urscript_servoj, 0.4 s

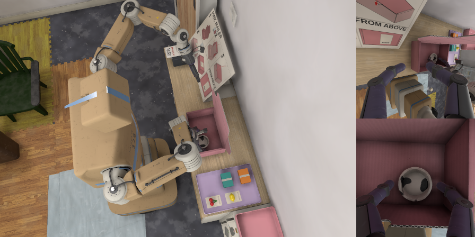R joints 101 -9 -120 96 -64 -20 -76, 444 -43 37, 43 0 -91, 0 -100 0, 83, tips 0 -51 146, 0 49 147. L joints 113 55 -99 105 -60 20 -113, 478 232 228, 23 -51 -83, 7 -84 54, 39, tips 0 28 146, 0 -28 147. Torso joints 482. Base. Camera 298 -492 1506, 3 38 -92, 98 -20 -5
servoj([1.7592, -0.1503, -2.0933, 1.6719, -1.1193, -0.3462, -1.3217]) # right
rq_move(86) # right
set_thumb([0.000, -0.051, 0.146]) # right
set_index([0.000, 0.049, 0.147]) # right
servoj([1.9695, 0.9629, -1.7194, 1.8266, -1.0465, 0.3550, -1.9787]) # left
rq_move(175) # left
set_thumb([0.000, 0.028, 0.146]) # left
set_index([0.000, -0.028, 0.147]) # left
set_torso([0.482])
set_base([0.000, 0.000, 0.0000])

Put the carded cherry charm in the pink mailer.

servoj([1.9372, -0.0017, -1.9541, 1.8993, -1.2073, -0.2103, -1.2614]) # right
set_index([0.000, 0.050, 0.147]) # right
servoj([1.9698, 0.9618, -1.7198, 1.8266, -1.0474, 0.3546, -1.9783]) # left
rq_move(176) # left
set_index([0.000, -0.028, 0.146]) # left
set_base([0.000, 0.000, 0.0001])
